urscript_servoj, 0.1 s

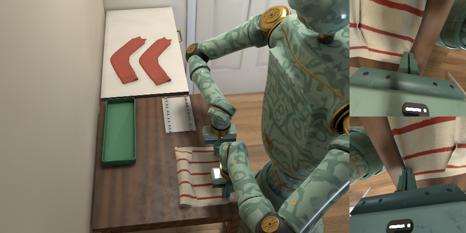R joints 62 30 -94 124 87 -108 49, 295 -86 13, -1 0 -100, 99 -16 -1, 2. L joints 75 30 -106 121 86 -93 26, 322 89 13, 1 -1 -100, -99 16 -1, 2. Torso joints 312. Base. Camera 617 651 1006, -15 -68 -71, -97 23 -1
servoj([1.0867, 0.5283, -1.6457, 2.1581, 1.5237, -1.8903, 0.8542]) # right
rq_move(250) # right
servoj([1.3131, 0.5198, -1.8420, 2.1042, 1.4993, -1.6189, 0.4478]) # left
rq_move(250) # left
set_torso([0.312])
set_base([0.000, 0.000, 0.0000])

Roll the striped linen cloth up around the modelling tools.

servoj([1.0999, 0.5282, -1.6439, 2.1576, 1.5429, -1.8968, 0.8569]) # right
rq_move(245) # right
servoj([1.3226, 0.5228, -1.8388, 2.1033, 1.5104, -1.6206, 0.4426]) # left
rq_move(243) # left
